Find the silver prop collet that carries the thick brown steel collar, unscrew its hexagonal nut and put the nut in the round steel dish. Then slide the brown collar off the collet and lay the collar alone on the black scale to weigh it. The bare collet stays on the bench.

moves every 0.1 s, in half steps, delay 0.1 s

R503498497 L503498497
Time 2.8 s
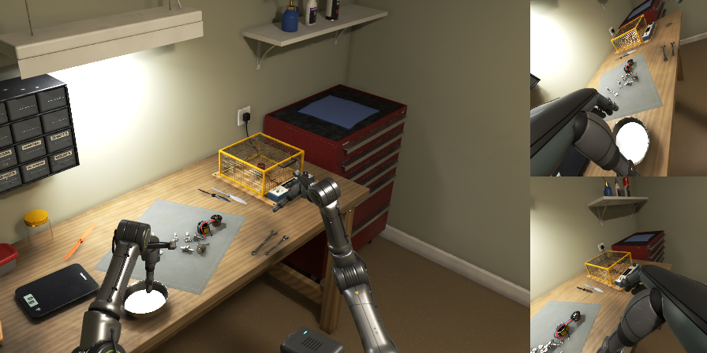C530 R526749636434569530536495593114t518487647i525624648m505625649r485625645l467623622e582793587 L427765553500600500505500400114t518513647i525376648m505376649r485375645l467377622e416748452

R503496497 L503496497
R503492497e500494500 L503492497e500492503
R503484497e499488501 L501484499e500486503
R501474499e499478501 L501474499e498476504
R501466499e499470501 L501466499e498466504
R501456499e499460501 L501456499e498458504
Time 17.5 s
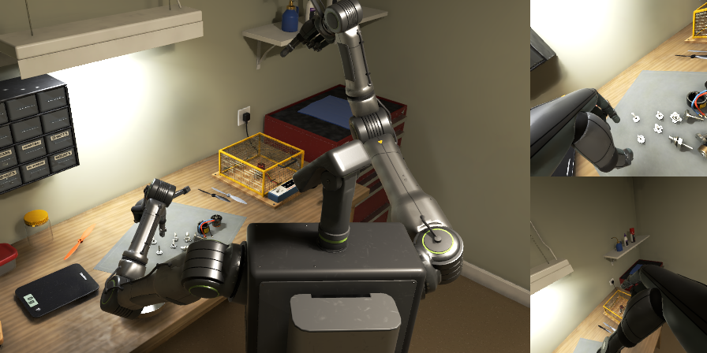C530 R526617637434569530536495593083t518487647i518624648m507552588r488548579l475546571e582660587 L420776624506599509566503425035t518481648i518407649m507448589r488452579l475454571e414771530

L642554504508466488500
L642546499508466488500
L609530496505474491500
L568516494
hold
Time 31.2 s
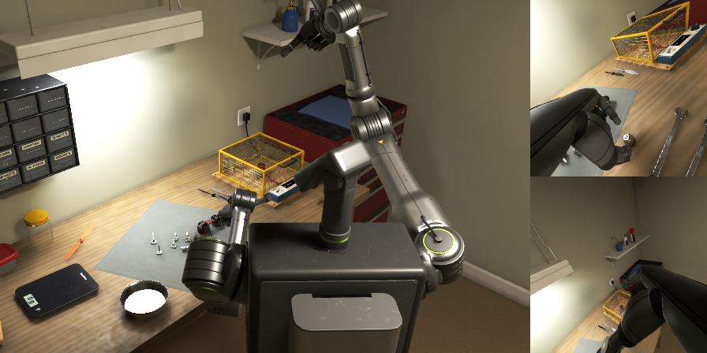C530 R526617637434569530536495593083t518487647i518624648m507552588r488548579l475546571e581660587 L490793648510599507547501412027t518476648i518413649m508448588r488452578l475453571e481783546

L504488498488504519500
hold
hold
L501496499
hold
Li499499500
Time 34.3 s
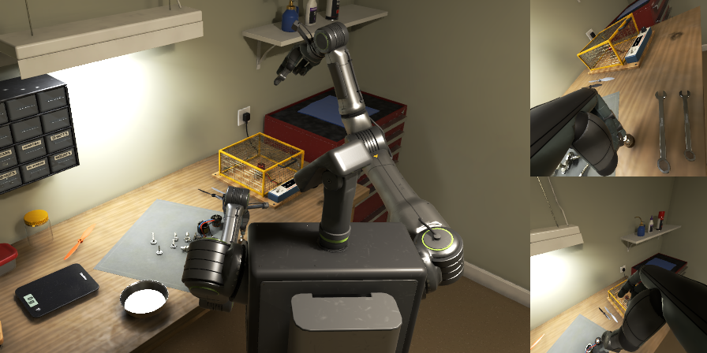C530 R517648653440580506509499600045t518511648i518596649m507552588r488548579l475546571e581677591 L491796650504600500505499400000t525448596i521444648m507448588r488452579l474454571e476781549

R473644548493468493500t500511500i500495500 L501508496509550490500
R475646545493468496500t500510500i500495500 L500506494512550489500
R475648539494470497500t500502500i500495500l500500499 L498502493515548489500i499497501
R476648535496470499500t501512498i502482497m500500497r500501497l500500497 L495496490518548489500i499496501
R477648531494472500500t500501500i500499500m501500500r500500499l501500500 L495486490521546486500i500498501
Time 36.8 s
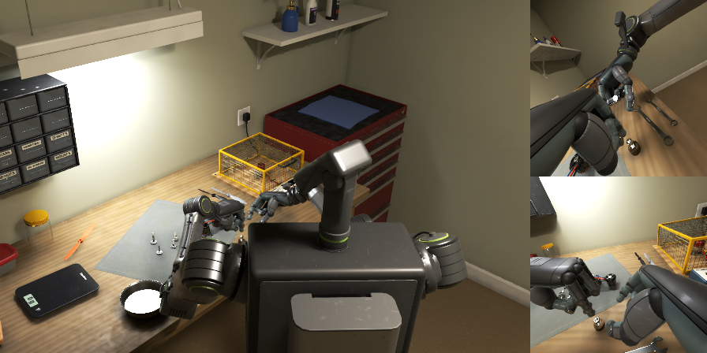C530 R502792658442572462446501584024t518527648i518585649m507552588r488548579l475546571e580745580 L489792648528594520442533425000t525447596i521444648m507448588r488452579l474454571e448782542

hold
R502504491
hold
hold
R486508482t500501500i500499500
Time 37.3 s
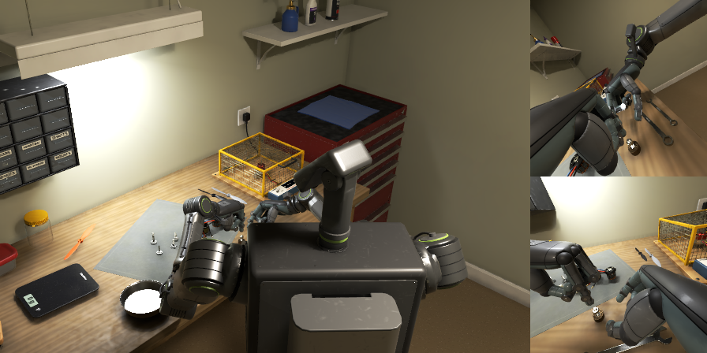C530 R502797657441572462446500584024t518527648i518585649m507552588r488548579l475546571e580749578 L489792648528594520442533425000t525447596i521444648m507448588r488452579l474454571e448782542

R472520472t500503500i501498500
R460528464t501515497i502486497m500500498r500500498l500500498
R459528462t500501500i500498500m500500501r499500500l499500500
R463522466t500508498i500492498m500500499r500500499l500500499
R470516470t499494502i499506502m500500501r500500501l500500501
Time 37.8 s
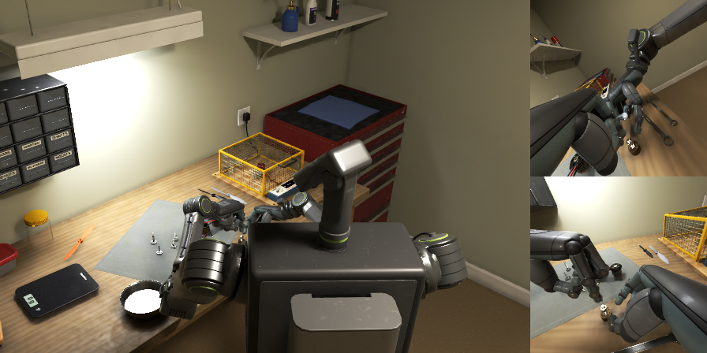C530 R496802653442572462446500584013t519534647i519578648m507552588r488548578l474546570e577751575 L489792648528594520442533425000t525447596i521444648m507448588r488452579l474454571e448782542

R478508477
R484504482i499505501
R491500486
Rt500499500
hold
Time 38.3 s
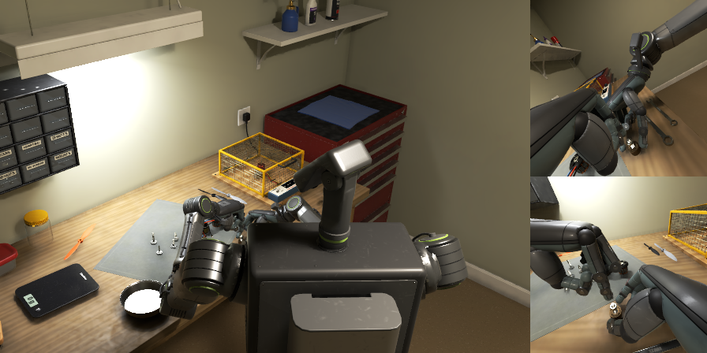C530 R491804650442572462446500584019t518530648i518582649m507552588r488548579l474546571e574753573 L489792648528594520442533425000t525447596i521444648m507448588r488452579l474454571e448781542

hold
R503496494
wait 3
Rt500504500i500498500
Rt500505500i500496500
Rt500505500
Rt500505500i500496500
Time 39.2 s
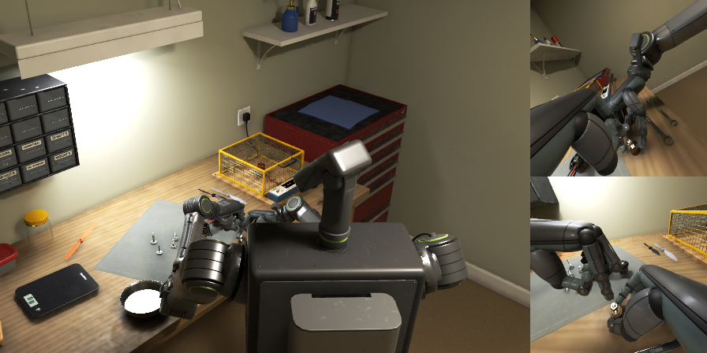C530 R491804650442572462446500584016t518533648i518580649m507552588r488548579l474546571e574753572 L489792648528594520442533425000t525447596i521444648m507448588r488452579l474454571e448782542

Rt500504500i500496500
Rt500504500i500496500
Rt500502499i500498499
Rt501507498i501493498m500500498r500500498l501500498
Rt501512496i502488496m500500496r500500496l501501497
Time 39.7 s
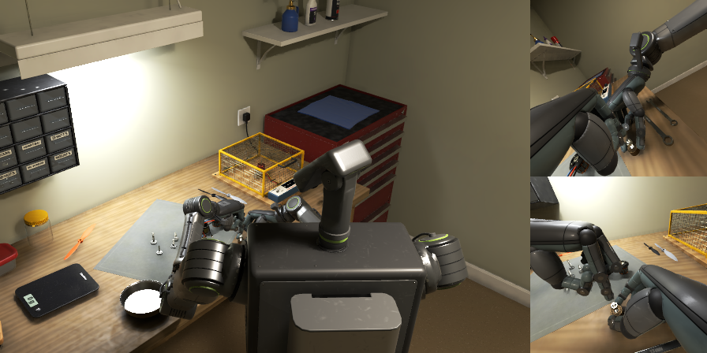C530 R491804650441572462446500584010t518536648i518577649m507552588r488548579l474546571e574753572 L489792648528594520442533425000t525447596i521444648m507448588r488452579l474454571e448782542

Rt501513496
Ri502488497m500500496r500500496l501501497
Ri501488497m500500496r500500497l501501497
R503498494t501510497i501490497m500500496r500500497
R503502494t500506499i500494499m500500496r500501497l500500497
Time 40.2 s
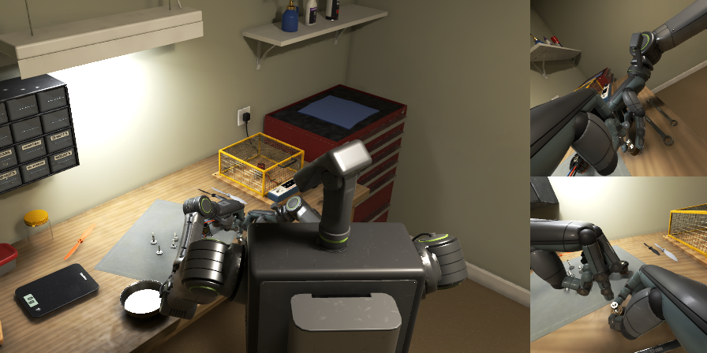C530 R491804650441572462446500584008t518538647i519576649m508552582r488548573l475548566e574753572 L489792648528594520442533425000t525447596i521444648m507448588r488452579l474454571e448781542

R503504494t500504499i500495499m500500496r500501497l500500497
Rt500505499m500501497
Rt500507498i501494498r499501498l500501498
Rt500508498i501492498m500501498
Rt500510498i501491498r500501498
Rt500511497i501489497r500502498l500501499
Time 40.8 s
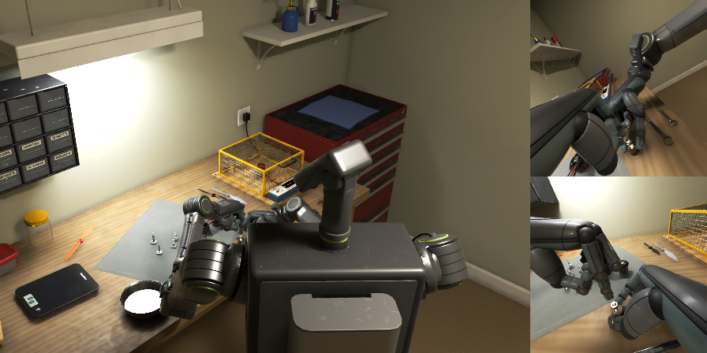C530 R491804650441572462446500584010t519537648i519576649m508553576r488549568l474549562e574753573 L489792648528594520442533425000t525447596i521444648m507448588r488452579l474454571e448781542

Rt500512497i501488497m500500499
Rt500513496 L492506506
Ri502488496 L474522520
L466536520
Rt500512497 L472542504
L488538484
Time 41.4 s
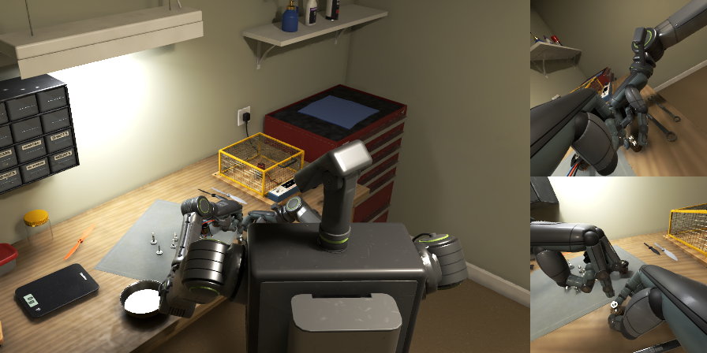C530 R491804649441572462446500584009t519538648i518576649m508553575r488551567l474550561e574753573 L486794650528594520442533426000t525447596i521444648m507448588r488452579l474454571e447780543

L504528471
L517516469
L523506475
L526502480
L526498489i499499500
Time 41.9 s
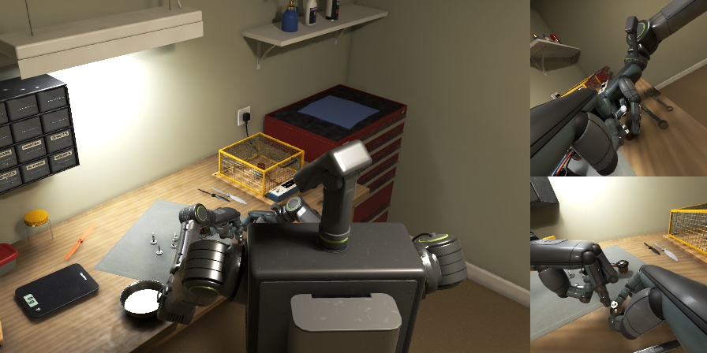C530 R491804649441572462446500584010t519537648i519576648m508553575r488551567l474550561e574753573 L486800647528594520442533425000t525447596i521444648m507448588r488452579l474454571e447784539

L528498496
L527498503
L526498510
L521498516
L514498521
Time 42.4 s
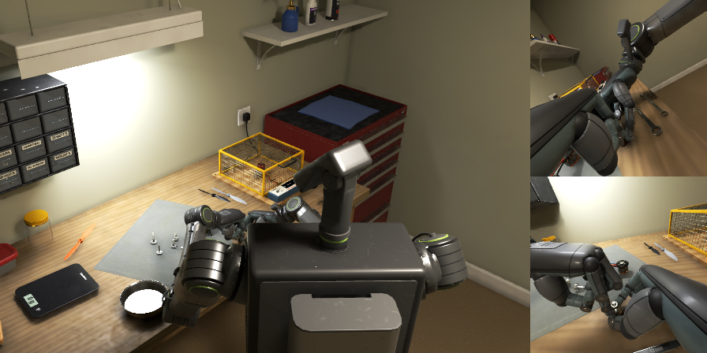C530 R491804650441572462446500584010t519537648i519576648m508553575r488551567l474550561e574753573 L491800646528594520442533425000t525448596i521446647m507448588r488452579l474454571e451785539

L505498524
L497496524
L488498522i499495502
L482496516
Rt498512497i502487497 L478498510i499495501
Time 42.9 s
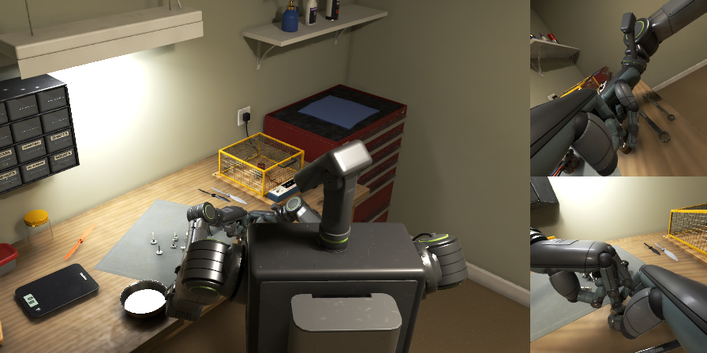C530 R491804650441572462446500584009t519538648i518576649m508553575r488551567l474550561e574753573 L492800651528594520442533425000t525448596i521444648m507448588r488452579l474454571e452783542

L477496501
L477498493
L481498485i499497501
L483498480
L489498476i500499500
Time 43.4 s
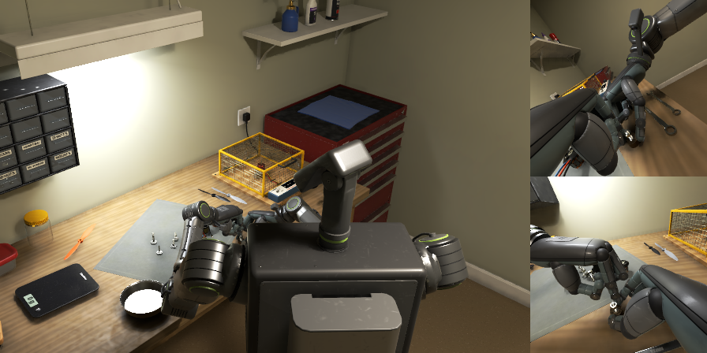C530 R491804649441572462446500584010t518537648i519576649m508553575r488551567l474550561e574753573 L487799651528594520442533426000t525447596i520440649m507448588r488452579l474454571e449782543

L496498475
L504498474i501505498
L514498475i501508497
L522498479i500503499
L528498487i499495502
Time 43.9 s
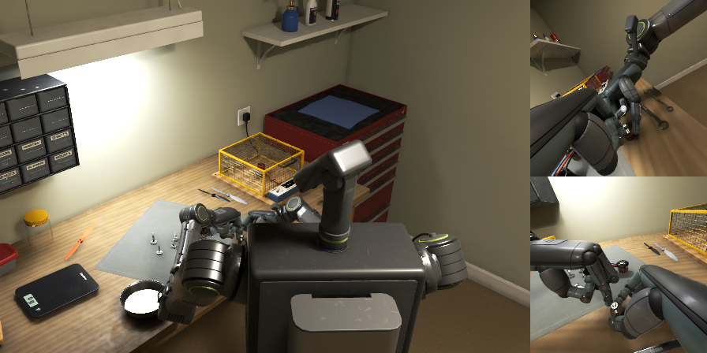C530 R491804650442572462446500584010t518537648i519575649m508553575r488551567l474550561e574753573 L486799648528594521442533425000t525447596i520441648m507448588r488452579l474454571e447784539

L528498496i499495502
Rt501514496i501489497 L527496503
L526496510i500498501
L519496517i500498501
L512498522i500501500
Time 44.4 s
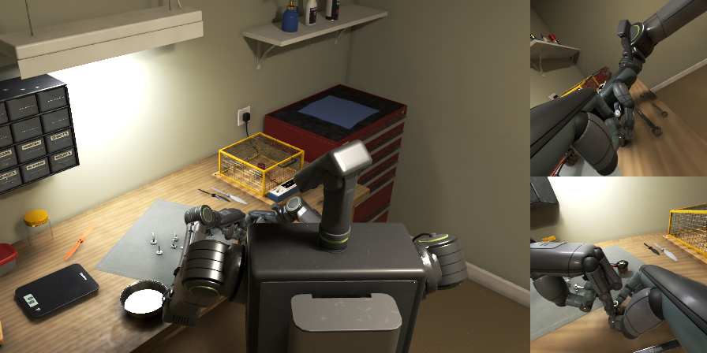C530 R491804650441572462446500584009t518538648i519576649m508553575r488551567l474550561e574753573 L491799646528594520442533425000t525447596i520442649m507448588r488452579l474454571e451785539

L505498524i500502499
L498498523
L490498520i500502499
L484496515i500499501
L478496510i500498501
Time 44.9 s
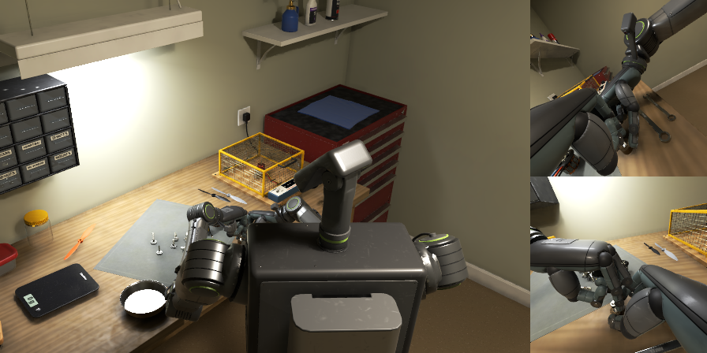C530 R491804650441572462446500584009t519538648i519576649m508553575r488551567l474550561e574753573 L492799651528594520442533425000t525447596i520443648m507448588r488452579l474454571e452783542

L477496501
L476498494i500503499
L481498485i500504498
L483498480i500505498
L490498475
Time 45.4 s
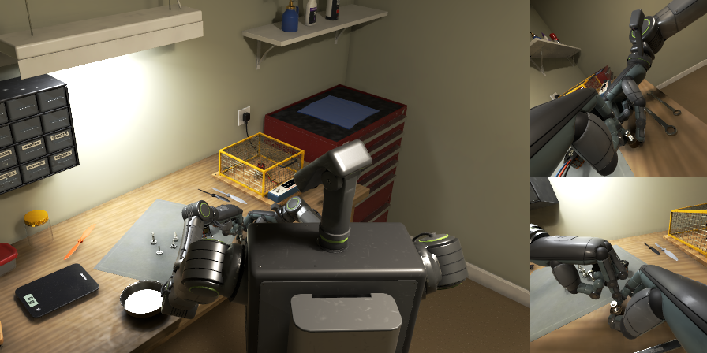C530 R491804649441572462446500584009t519538648i519576649m508553575r488551567l474550561e574753573 L488799652528594520442533426000t525447596i520441649m507448588r488452579l474454571e449781543

L499498475i501505499
L507498474
L516498477i500503499
L520498481i499500500
L525496487i499497501
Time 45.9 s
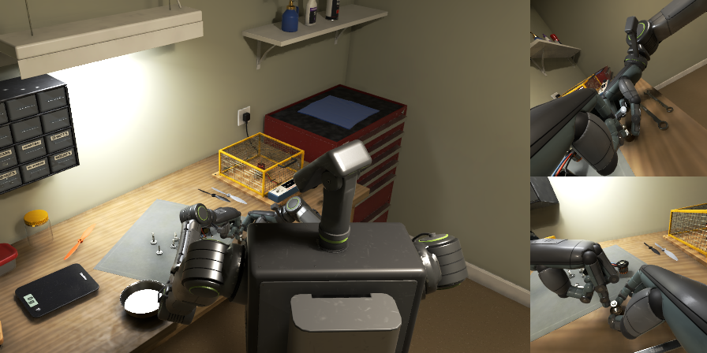C530 R491804649441572462446500584009t519538648i519576649m508553575r488551567l474550561e574753573 L486799647528594521442533425000t525447596i521447647m507448588r488452579l474454571e447784539

L527496494i499496501
L527498503
Rt499512496i501487496 L524496509
L519496517i499496502
L512496522i499496502
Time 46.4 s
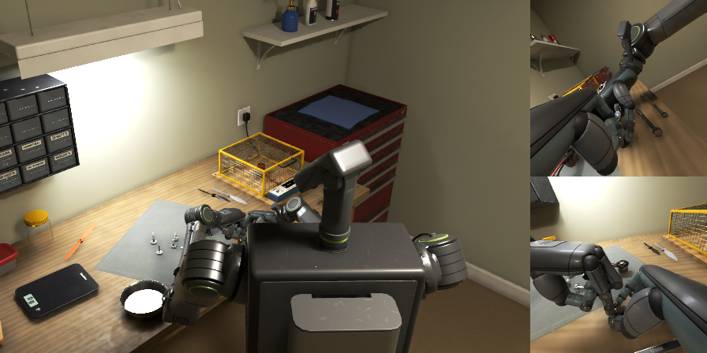C530 R491804650441572462446500584009t518538648i518576649m508553575r488551567l474550561e574753573 L491799646528594520442533425000t525447596i521445647m507448588r488452579l474454571e451785539

L505498524
L498498523i500501500
L490498520
L487496515i500502499
hold
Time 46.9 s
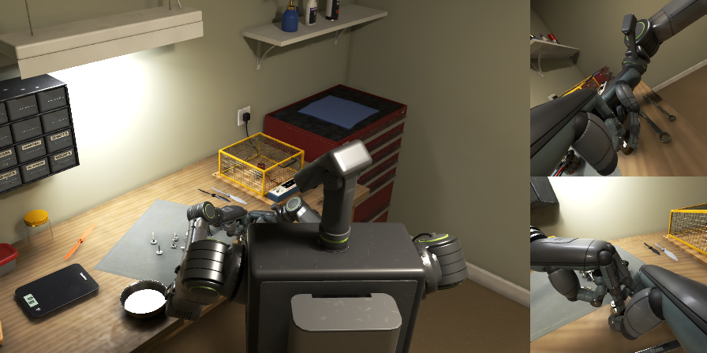C530 R491804650441572462446500584009t518537648i518576649m508553575r488551567l474550561e574753573 L492799651528594520442533426000t525447596i520441649m507448588r488452579l474454571e452783542

Li500503499
Li500499500
Li500499500
L501498499i500501500
Li500498501
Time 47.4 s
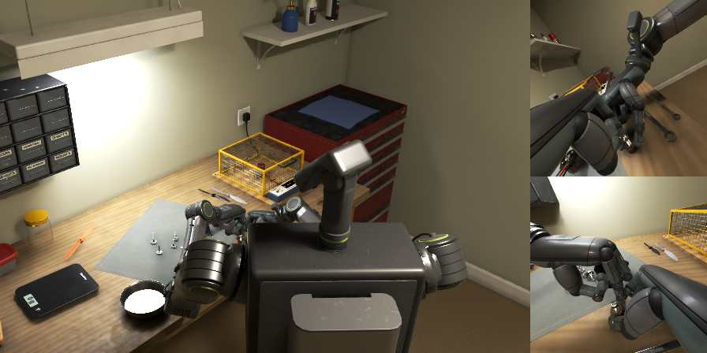C530 R491804650441572462446500584009t518537648i518575649m508553575r488551567l474550561e574753573 L490799652528594520442533425000t525447596i520441648m507448588r488452579l474454571e451782543

L499498499i500503499
L490498499i500503499
L484498497
L478498491
L481498485
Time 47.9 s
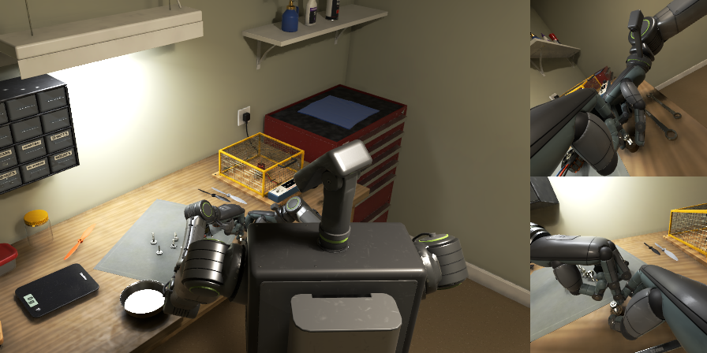C530 R491804649441572462446500584010t518537648i518575649m508553575r488551567l474550561e574753573 L489799652528594520442533426000t525447596i520443648m507448588r488452579l474454571e450781543

L485498478
L492498476
L499498475
L507496474
L514496475i500499500
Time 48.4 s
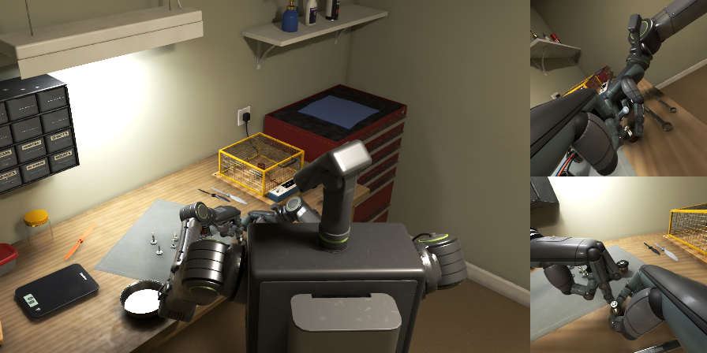C530 R491804649441572462446500584010t518537648i518575649m508553575r488551567l474550561e574753573 L486799649528594521442533425000t525447596i521444648m507448588r488452579l474454571e447783540

L520498481
L525498487
L525498496
L527498503
L523496510
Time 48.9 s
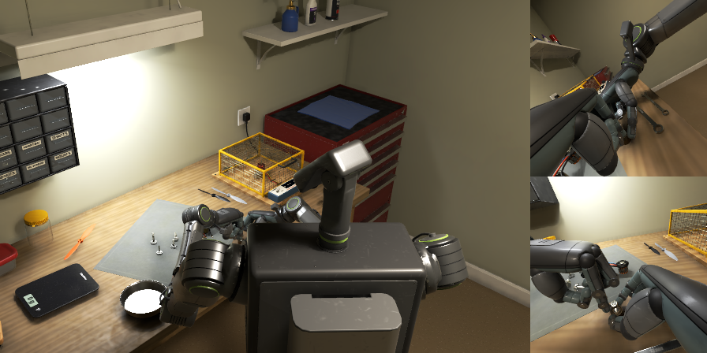C530 R491804650441572462446500584010t518537648i518575649m508553575r488551567l474550561e574753573 L489799646528594520442533425000t525448596i521446647m507448588r488452579l474454571e449785538

L521496516
L512496522
L505498524
L497498524i499496501
L490498520
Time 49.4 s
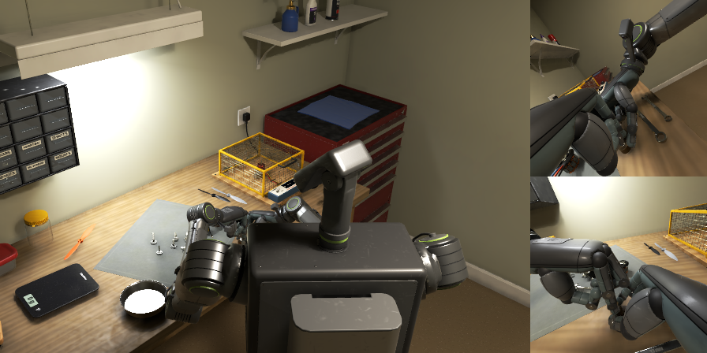C530 R491804650441572462446500584009t518537647i518575649m508553575r488551567l474550561e574753573 L492799648528594520442533425000t525448596i521446647m507448588r488452579l474454571e452784541

L482498516i499496501
L478496510i499495502
L476498500
L477498493i499495501
L481498485i500498500
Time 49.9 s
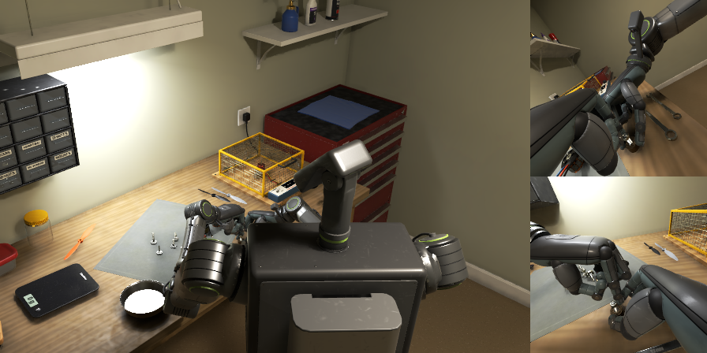C530 R491804649441572462446500584009t518537647i518576649m508553575r488551567l474550561e574753573 L489799652528594520442533425000t525447596i520441649m507448588r488452579l474454571e450781544

L486496479
L492496476
L497496473i499496501
L507498474
L514498475
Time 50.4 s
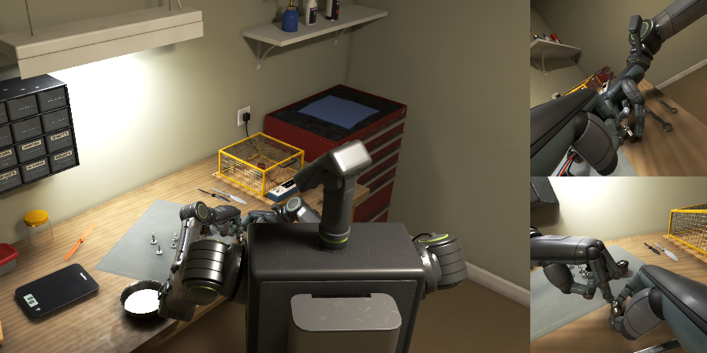C530 R491804649441572462446500584010t518537647i518575649m508553575r488551567l474550561e574753573 L486798649528594521442533425000t525447596i521444648m507448588r488452579l474454571e447782541

L520498481
L525498487
L525498496i499495501
L527498503
L526496510i499494502
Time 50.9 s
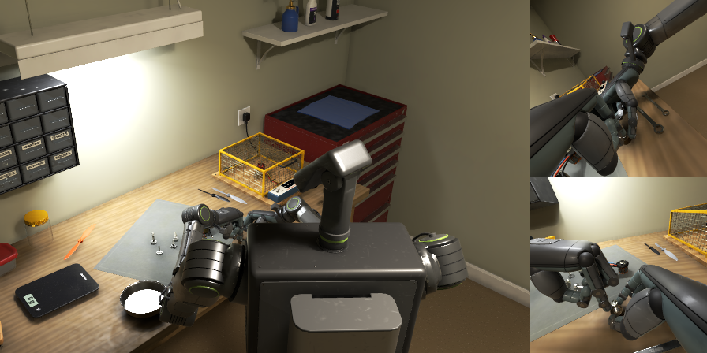C530 R491804650441572462446500584009t518537647i518575649m508553575r488551567l474550561e574753573 L489798646528594520442533425000t525447596i521444648m507448588r488452579l474454571e449785538

L521496516
L512496522i499495501
L505498524
L495498523i499498500
L490498520i500500499
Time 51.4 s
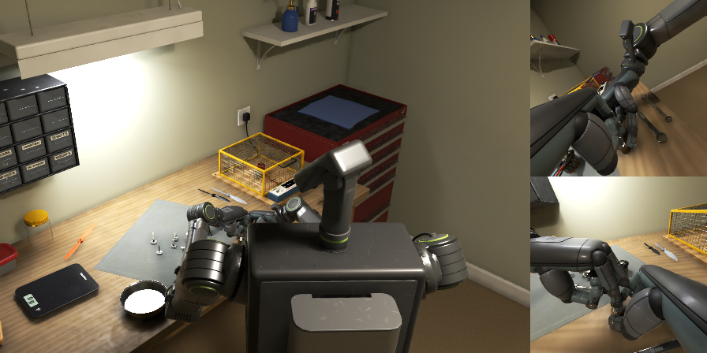C530 R491804650441572462446500584010t518537647i518575649m508553575r488551567l474550561e574753573 L492798649528594520442533425000t525447596i520439649m507448588r488452579l474454571e452784541

L484496515i500503500
L481496509i501504500
L477498501
L476498494i501503499
L480498487i500502499
